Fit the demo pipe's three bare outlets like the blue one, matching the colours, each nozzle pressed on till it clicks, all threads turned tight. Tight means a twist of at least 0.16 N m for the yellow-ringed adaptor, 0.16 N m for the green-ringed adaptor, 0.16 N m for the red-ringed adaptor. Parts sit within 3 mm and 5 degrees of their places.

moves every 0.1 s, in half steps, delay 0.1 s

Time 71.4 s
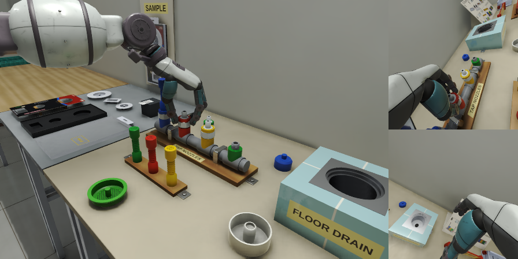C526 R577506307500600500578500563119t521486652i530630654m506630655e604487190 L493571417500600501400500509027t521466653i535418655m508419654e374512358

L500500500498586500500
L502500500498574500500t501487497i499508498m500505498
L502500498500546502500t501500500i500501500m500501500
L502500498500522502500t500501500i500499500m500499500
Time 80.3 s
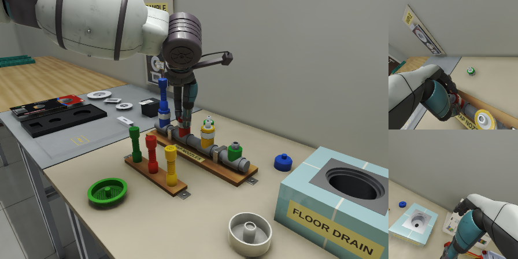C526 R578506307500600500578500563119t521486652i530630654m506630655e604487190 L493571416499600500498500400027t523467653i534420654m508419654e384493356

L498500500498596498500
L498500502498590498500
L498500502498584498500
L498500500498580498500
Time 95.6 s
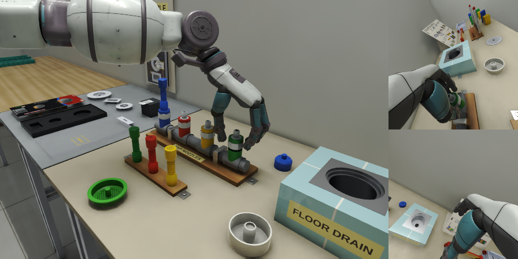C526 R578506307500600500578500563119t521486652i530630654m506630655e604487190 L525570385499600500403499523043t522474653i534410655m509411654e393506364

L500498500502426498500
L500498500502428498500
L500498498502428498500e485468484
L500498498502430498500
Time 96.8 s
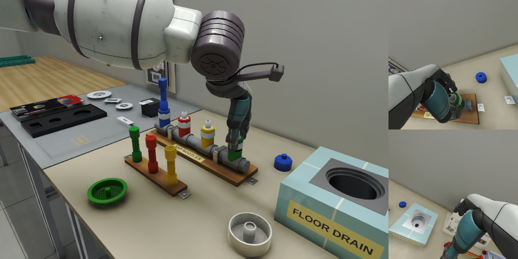C526 R577506307500600500578500563119t521486652i530630654m506630655e604487190 L525570385501600499484499401043t522474653i534410655m509411654e406490362

L502500500502384502500
L502500500502384504500e634464491
L502500500502386504500
L502500500502392504500t500498500i500504500m500501500
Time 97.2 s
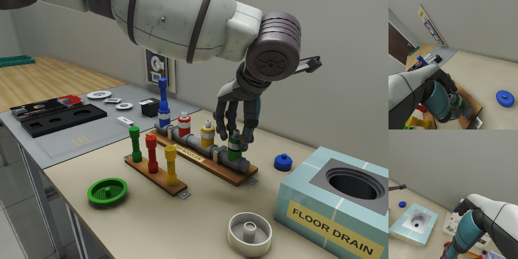C526 R577506307500600500578500563119t521486652i530630654m506630655e604487191 L525570385501600500566499425043t522474653i534410655m509411654e431483361

L500498500502422504500t500494500i500507500m500505500
L500498500500460504500t500491500i500510500m500508501
L498500498500492502500t500489500i500511500m500510501
L498500500500514500500t500501500i499507500m500511500
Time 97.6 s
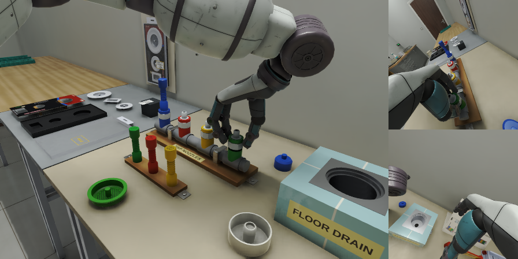C526 R578506307500600500578500563119t521486652i530630654m506630655e604487190 L525570385500600500583500444030t521469654i534419656m509418655e441482360

L498500500500550500500t500495499i499505499m500502499e458504505
L500502500498586500500t500484496i498508497m500505497
L500502500498608500500t501472492i498512496m499508495
L498500500498614500500t502471491i498514495m499511495
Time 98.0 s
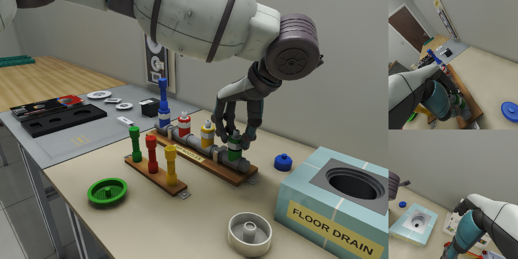C526 R578506307500600500578500563119t521486652i530630654m506630655e604487190 L525570385500600500547500412028t521469654i534420655m509419655e428483361

L498500500500616500500t503471491i498515495m499512495
L498500500500614498500
L498500500498610498500t502472492e370570506
L498500500498606498500
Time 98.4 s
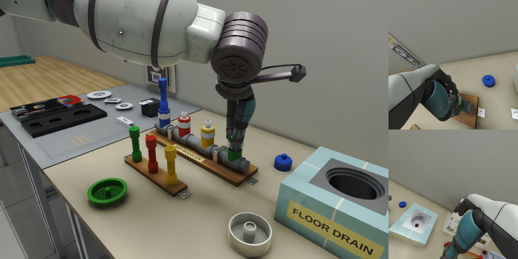C526 R577506307500600500578500563119t521486652i530630654m506630655e604487190 L525570385499600500472500404028t522468653i534420655m509419655e404492362

L498500500498598498500e404556495
L498500500498590498500
L498500500498584498500
L498500500496578498500
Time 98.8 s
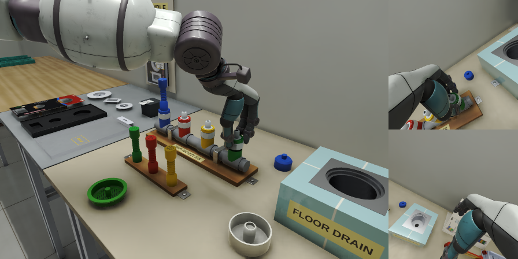C526 R578506307500600500578500563119t521486652i530630654m506630655e604487190 L525570385499600501416500445028t521467653i534420655m509419655e390501361

L498500500496574498500
L500500500498572500500
L500500500498572500500e504530510
L500500500498574500500
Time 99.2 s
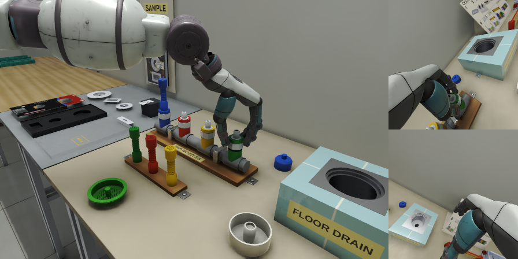C526 R577506307500600500578500563119t521486652i530630654m506630655e604487190 L525570385499600501401500485028t521467653i534420655m508419654e388506362

L500500500496574500500
L500500500496578500500
L500500498498582500500
L500500498498588500500
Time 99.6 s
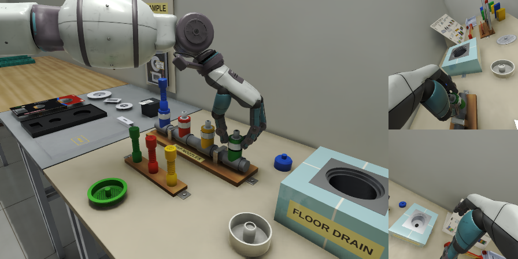C526 R577506307500600500578500563119t521486652i530630654m506630655e604487191 L525570385500600500407500537028t521468653i534420655m508419654e395509366

L500500500498598502500
L500500500500608502500
L500500498500614502500
L500500498500606502500t502480495i498511497m500509497
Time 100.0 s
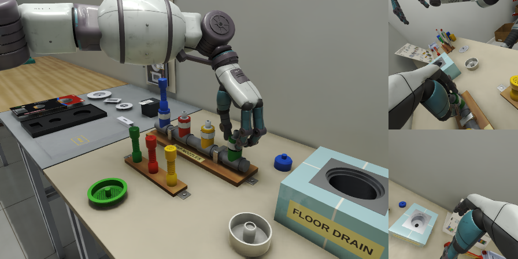C526 R577506307500600500578500563119t521486652i530630654m506630655e604487191 L525571385501600500454500589027t520468653i534420655m508419654e414509369

L502500498500572504500t501494499i500503499m500503499
L500500498500536504500t501500500i500499500m500499500
Lt499500500i500499500
L498500500i500499500m500498500
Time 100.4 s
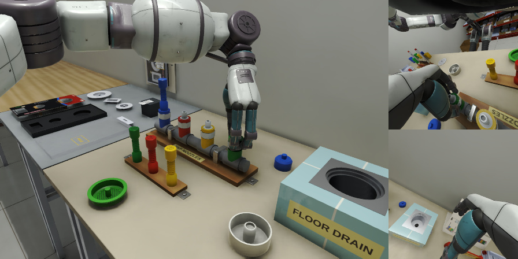C526 R577506307500600500578500563119t521486652i530630654m506630655e604487191 L525571385500600499487501599032t520471654i534419655m508418655e425508370

Lt500499499i500498500m500498500
L500500500502500500500t500501499i500496500m500496500
Lt501504499i500492500m500493500
Lt501505500
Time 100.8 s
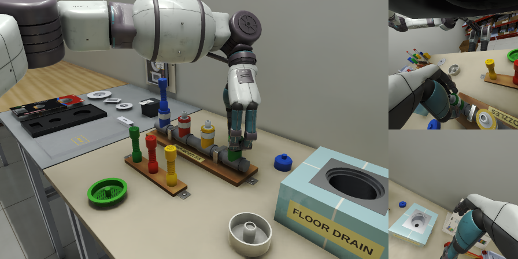C526 R577506307500600500578500563119t521486652i530630654m506630655e604487191 L525571385500600500487500599038t520473653i534415655m509414655e425508370

L500500502500492500500t501503500
L500502502500456500500t501500500
L498502502502416500500t500498500i499500500
L496500500502390500500
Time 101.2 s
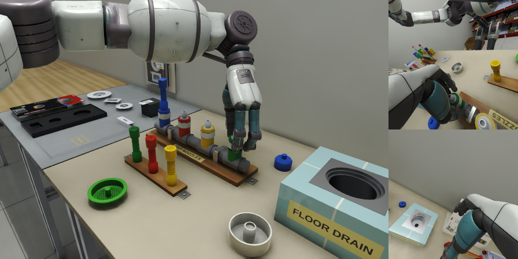C526 R578506307500600500578500563119t521486652i530630654m506630655e604487190 L525571385499600501452499588043t521474653i534411655m509410655e418508370

L496496498500386498500e379510484
L498496498500394496500
L500498500502404496500
L502500500502412498500
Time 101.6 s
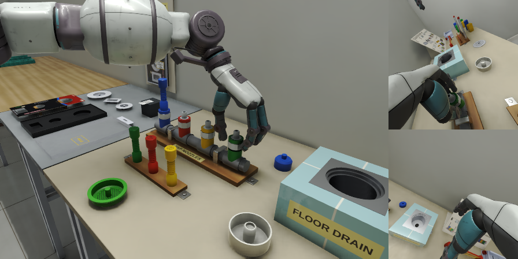C526 R577506307500600500578500563119t521486652i530630654m506630655e604487190 L525570385499600500409499542043t521474653i533411655m509410655e397509366

L502500498502420498500
L500500498502426498500e455494484
L498500498502428498500
L500500500502428498500
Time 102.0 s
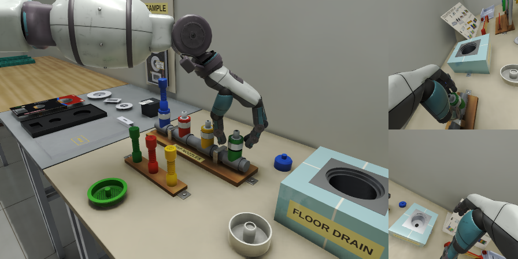C526 R577506307500600500578500563119t521486652i530630654m506630655e604487190 L525570385499600500400499491042t521474653i533411655m509410655e389507363

L500498500502428498500
L502498498504426498500
L500500498504424500500e516480499
L500500500504422500500
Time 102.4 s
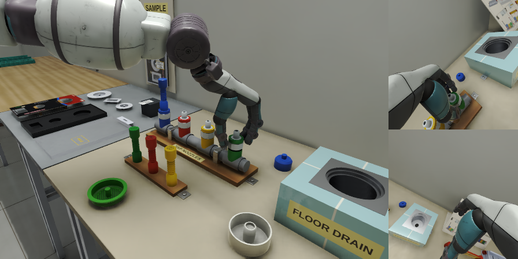C526 R577506307500600500578500563119t521486652i530630654m506630655e604487191 L525570385500600500417500444042t521474653i533411655m509410655e389501361

L500502500502420500500
L502498500502412500500
L502498498502404500500e590434499
L502498498504396502500
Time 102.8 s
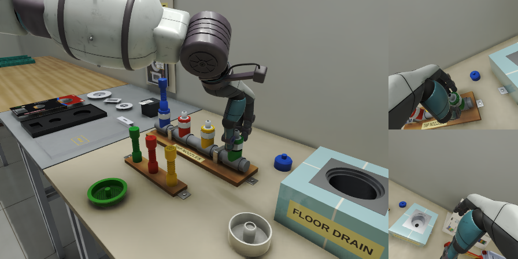C526 R577506307500600500578500563119t521486652i530630654m506630655e604487191 L525570385501600499463499407042t521474653i533411655m509410655e400492361

L502500500504390502500
L502500500504386504500e638446493
L502500500502384504500
L502500500502384504500
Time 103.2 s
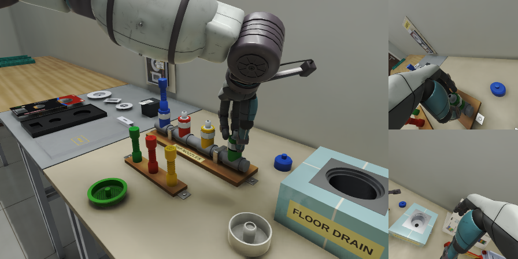C526 R577506307500600500578500563119t521486652i530630654m506630655e604487190 L525570385501600500538499408042t521474653i533411655m509410655e424482360

L502500500502388502500t500499500i500502500m501501500
L502500498500416504500t500495500i500506500m501505500
L500500498500454504500t500492500i500509500m500508500
L498500500500486502500t500490500i500510500m500510500
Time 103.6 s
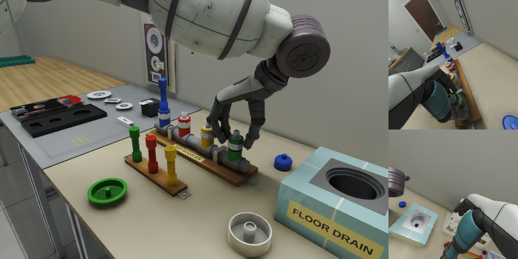C526 R578506307500600500578500563119t521486652i530630654m506630655e604487190 L525571385500600500583500444034t521470653i533416655m509415655e441480359

L498500500500506502500t500496500i500511500m500511500
L498500500500544502500i500503499m500501499
L500502500500582500500t501486496i499506497m499504497e428506508
L500502500498606500500t502476493i498510496m499507496
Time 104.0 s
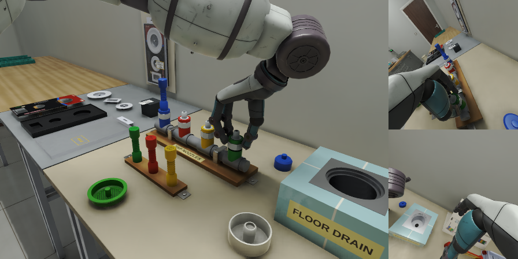C526 R578506307500600500578500563119t521486652i530630654m506630655e604487191 L525571385500600500565500424030t521469654i534420655m509419655e435480359

L498500500498612500500t502472492i498513496m499511496
L498500500498614500500t502474492m500511496
L498500500498614498500t502473492i498514496m500512496
L498500500498610498500
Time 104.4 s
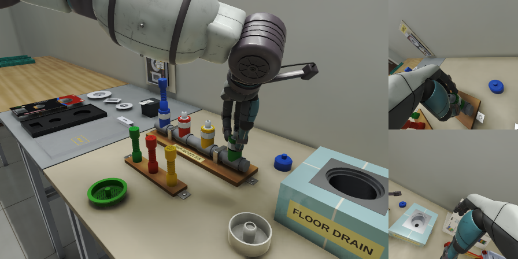C526 R577506307500600500578500563119t521486652i530630654m506630655e604487190 L525570385498600500485500401028t522467653i534420655m509419654e412486361

L496500500498606496500
L498500500498598498500
L498500500498590498500
L498500500498584498500
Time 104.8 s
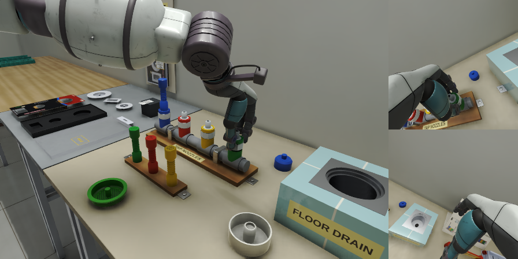C526 R577506307500600500578500563119t521486652i530630654m506630655e604487190 L525570385498600501433499426028t522467653i534420655m509419654e393497361

L498500500498580498500
L498500500496576498500
L498500500496574498500
L500500500496572498500
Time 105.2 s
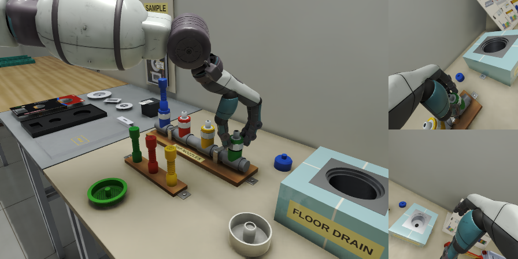C526 R577506307500600500578500563119t521486652i530630654m506630655e604487190 L525570385500600501405500470027t522467653i534420655m509419655e388504362

L500500500498572500500
L500500500498572500500
L500500498498574500500
L500500498498580500500
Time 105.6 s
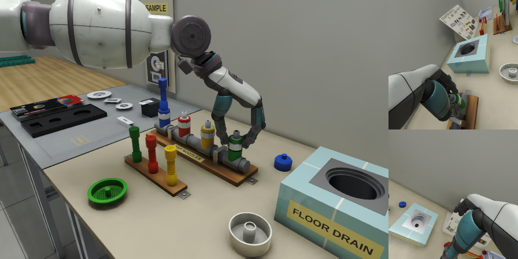C526 R577506307500600500578500563119t521486652i530630654m506630655e604487190 L525570385500600501402500518027t522467653i534420655m509419654e391508364

L500500500498584502500
L500500500498594502500
L500500498498604502500
L500500498498612502500
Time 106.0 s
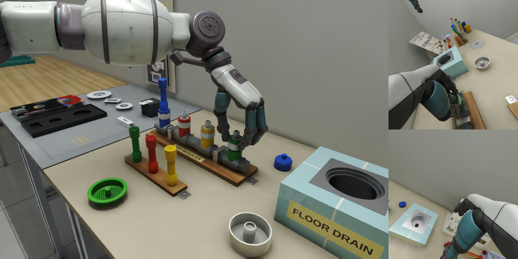C526 R577506307500600500578500563119t521486652i530630654m506630655e604487190 L525571385501600500432500573027t521467653i534420655m509419655e407508368

L500500498500612502500t502477493i498512496m499511495
L500500498500586502500t501489498i499505499m500505499
L500500498500550504500t501500500i500499500m500500501
L500500500500520504500t500499500m500499500
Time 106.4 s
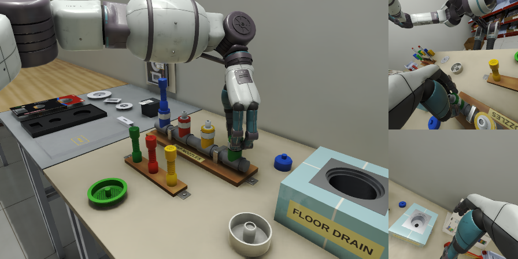C526 R578506307500600500578500563119t521486652i530630654m506630655e604487191 L525571385501600499486501599030t521470654i534420655m509419655e424508370

Lt500499500i500499500m500499500
Lt500499500i500499500m500498500
Lt500500499i500498500m500497500
Lt500504499i500494500m500493500
